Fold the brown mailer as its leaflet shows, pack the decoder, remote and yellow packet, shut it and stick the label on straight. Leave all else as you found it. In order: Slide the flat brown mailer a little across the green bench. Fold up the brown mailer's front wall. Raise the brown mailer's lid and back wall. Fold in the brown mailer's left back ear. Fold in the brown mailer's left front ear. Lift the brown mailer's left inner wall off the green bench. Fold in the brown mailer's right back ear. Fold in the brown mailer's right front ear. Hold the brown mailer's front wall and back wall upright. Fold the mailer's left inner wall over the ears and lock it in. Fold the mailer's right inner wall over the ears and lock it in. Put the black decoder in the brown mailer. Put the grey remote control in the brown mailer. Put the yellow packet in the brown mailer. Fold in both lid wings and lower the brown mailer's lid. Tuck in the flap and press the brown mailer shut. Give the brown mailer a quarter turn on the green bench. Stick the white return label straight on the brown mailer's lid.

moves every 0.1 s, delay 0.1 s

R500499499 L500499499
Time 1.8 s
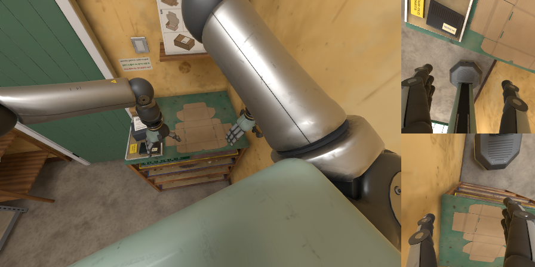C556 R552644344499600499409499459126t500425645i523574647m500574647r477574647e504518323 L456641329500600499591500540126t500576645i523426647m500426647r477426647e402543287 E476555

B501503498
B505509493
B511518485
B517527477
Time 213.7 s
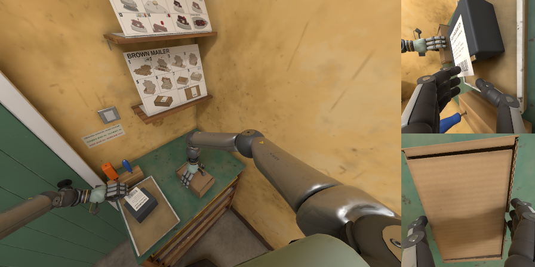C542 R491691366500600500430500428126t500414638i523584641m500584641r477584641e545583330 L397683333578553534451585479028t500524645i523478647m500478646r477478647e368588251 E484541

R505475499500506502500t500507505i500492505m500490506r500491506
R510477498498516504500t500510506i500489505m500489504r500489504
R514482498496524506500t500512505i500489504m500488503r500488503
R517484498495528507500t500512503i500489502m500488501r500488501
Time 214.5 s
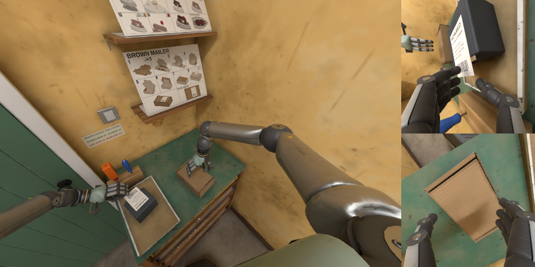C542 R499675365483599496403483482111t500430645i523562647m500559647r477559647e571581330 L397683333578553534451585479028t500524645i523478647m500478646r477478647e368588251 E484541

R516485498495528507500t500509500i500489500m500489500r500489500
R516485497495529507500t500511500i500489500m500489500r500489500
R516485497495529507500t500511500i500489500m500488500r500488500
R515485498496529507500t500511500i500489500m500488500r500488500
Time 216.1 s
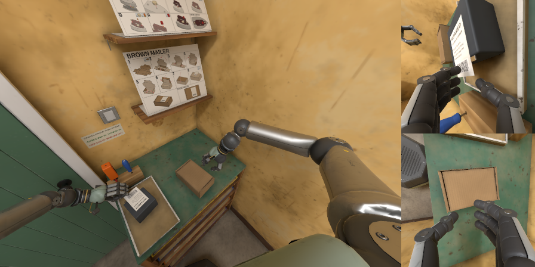C542 R513661364462592510438466571026t500475645i523520647m500519647r477519647e601582317 L396683333578553534451585479028t500524645i523478647m500478646r477478647e367588251 E484541

R500499499t500503500m500501500r500501500
R501499499t500501500m500499500r500500501
Rt500505499i500498499m500498499r500498499
Rt500502500i500500499m500501500r500501500 L505499499t500497500i500503500m500503501r500503500
Ri500499500m500499500r500499500 L513500500t500497499i500502499m500501500r500502499
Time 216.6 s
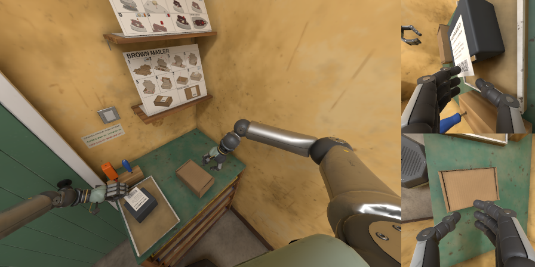C542 R513661364462592510438466571022t500478644i523518646m500518646r477518646e601582317 L397683333578553534451585479027t500523645i523478647m500478646r477479647e367588251 E484541

Rt500504499i500498500m500499500r500498500 L517500500t500495499i500503499m500502500r500503499
Rt500499500i500501500m500501500r500501500 L517499499t500498500i500503500m500502500r500503500
Rt500500501r500501500 L513499498t500496500i500504500m500505500r500504500
Ri500502500 L510499498t500496500m500505500r500504500
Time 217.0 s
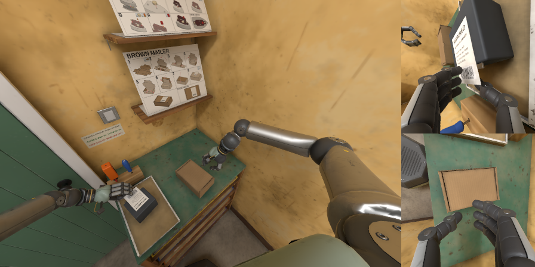C542 R513661364462592510438466571021t500479644i523517646m500518646r477518646e601582317 L403683333578553534451585479022t500520644i523481646m500480647r477482646e367588250 E484541

L507499498t500496500i500504500m500505500r500505500
Lt500496500i500504500m500505500r500505500
Lt500496500i500504500m500505500r500505500
Lt500496500i500504500m500505500r500505500
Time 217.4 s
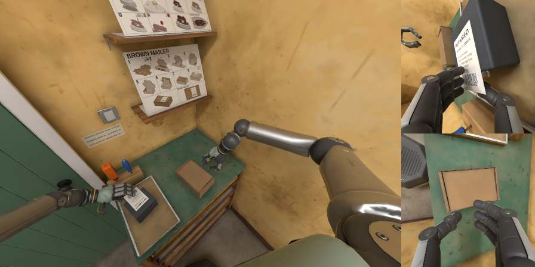C542 R513661364462592510438466571022t500479645i523519646m500519646r477518646e601582317 L405683333578553534451585479012t500515645i523486646m500486647r477487647e367588250 E484541

L501497499t500496500i500504500m500505500r500505500
L501493499t500496500i500504500m500505500r500505500
L500487500t500498500i500504500m500505500r500505500
L499482500t500501500i500504500m500505500r500499500
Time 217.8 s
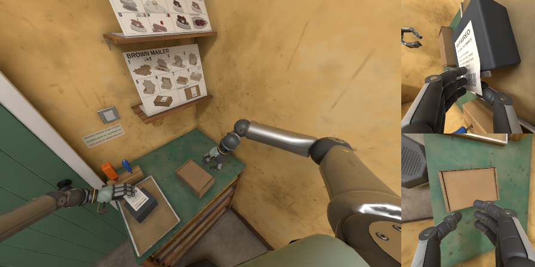C542 R513661364462592510438466571022t500479645i523519646m500519646r477518646e601582317 L405681333578553533451585479002t500512645i523490646m500492647r477492647e366586249 E484541

L497478501i500504500r500498500
L497476502t500499500i500499500m500501499r500501500
L497477502t500495498i500500499m500502498r500504499e496486498
L498481501m500501499e497488500
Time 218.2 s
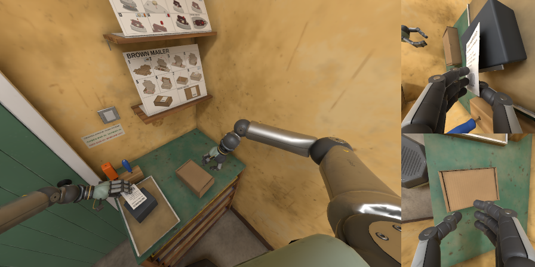C542 R513661364462592510438466571022t500479645i523519646m500519646r477518646e601582317 L404671334578553534451585479000t500512645i523493646m500495646r477494647e363580247 E484541

L498487500500500499500e499493500
Lt500498499m500502499
L501498499
hold
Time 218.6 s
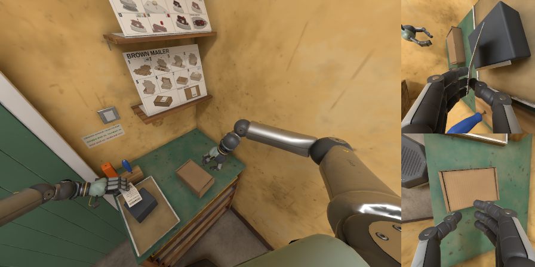C542 R513661364462592510438466571022t500479645i523519646m500519646r477518646e601582317 L403668334578553534452585479000t500510644i523493646m500495646r477495646e362578246 E484541

hold
L504490501501497500500t500499500m500501500
L509481503503493500500t500499500m500500501
L522478505505487501500t500501500i500499500m500499500r500499500
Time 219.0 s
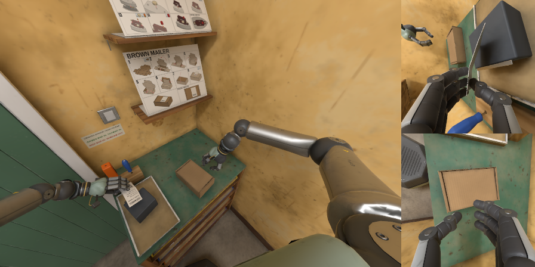C542 R513661364462592510438466571022t500479645i523519646m500519646r477518646e601582317 L405664335576552539453585478000t500510644i523493646m500494647r477496646e360577242 E484541

L536480508506483500500
L546483510507482500500t500502500i500498500m500499499r500498500
L548488511508482500500t500502500i500498500m500498500r500498500e501510493
L549493511507483500500t500506500i500495500m500494500r500494500e505515503
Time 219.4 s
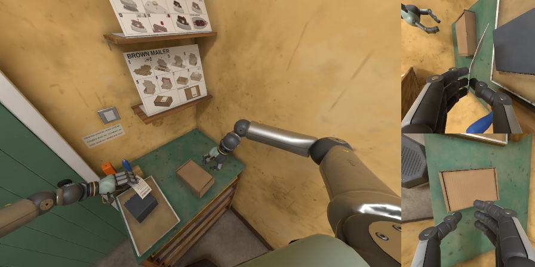C542 R513661364462592510438466571022t500479645i523519646m500519646r477518646e601582318 L420658340565548559458587475000t500511644i523492646m500494646r477494646e359580234 E484541

L549497511507483500500t500509500i500494500m500491500r500491500e509521510
L550499510507483500500t500510501i500494501r500492501
L551500509507483499500t500508501r500494501
L551499509507484500500t500506501
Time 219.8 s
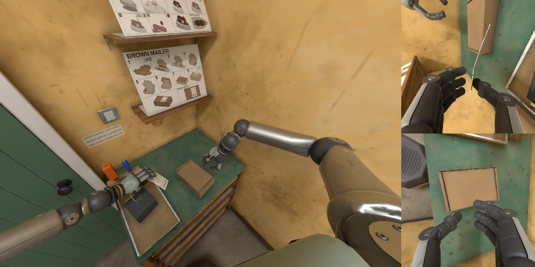C542 R513661364462592510438466571022t500479645i523519646m500519646r477518646e601582317 L440656345548542577464590474016t500519644i523486646m500486646r477486646e364591239 E484541

L551500509507484500500e532542527
L551501510507483500500e542547529
L551502510507483500500t500501500e553551528
L551503510507483501500t500499500e564551527
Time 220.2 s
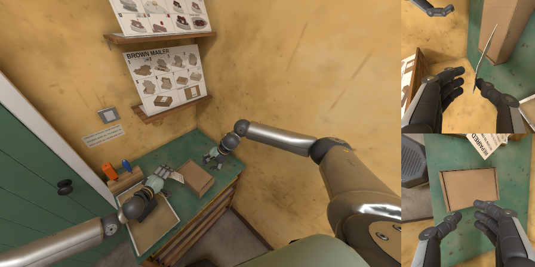C542 R513661364462592510438466571022t500479645i523519646m500519646r477518646e601582317 L461656350527533590471592475021t500524645i523485646m500484646r477484647e381610250 E484541

L551505510507483501500t500498500e576549525
L551508509507483500500t500497500e586544521
L548510509507483500500t500497500e591535515
R500498500 L536512507506485501500e580524508
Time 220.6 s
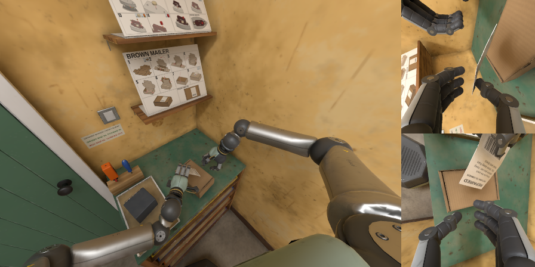C542 R513661364462592510438466571022t500479645i523519646m500519646r477518646e600582317 L482659354504525597478595477020t500522645i523485646m500484646r477484647e415629258 E484541

R500498501500499500500 L520513504505488501500t500498500e558513502
R499497502500498500500 L508509501t500498500
R498497501
R498498500
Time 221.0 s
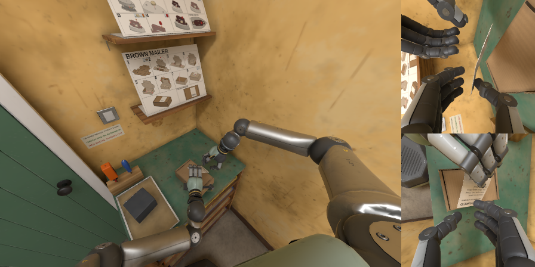C542 R512660365461592509437466570022t500479645i523519646m500519646r477519646e599582318 L489664356490520598480596479017t500519645i523485646m500484646r477484647e429632259 E484541

hold
hold
R501499499
L500499498500499500500
